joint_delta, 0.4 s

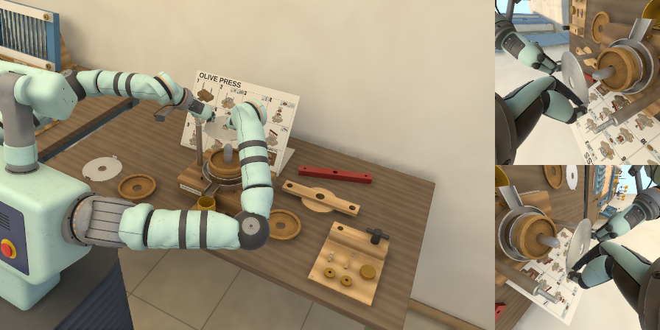R joints 57 81 -10 104 117 -80 -44, 583 -318 1059, 72 -14 -68, 10 99 -10, 0, tips 13 34 103, 14 43 103, 5 37 53. L joints 120 18 -70 73 84 -73 9, 588 -185 1056, 71 17 -69, -12 99 12, 0, tips 14 -34 102, 14 -44 103, 5 -37 53. Torso joints 153. Base. Camera -312 -760 1720, 71 34 -62, 46 -89 5

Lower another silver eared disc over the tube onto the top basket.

R398482528525439563459500t502518491i504483490m500500500 L458484463513431549524500t503481490i504517491m500500500 B500500500
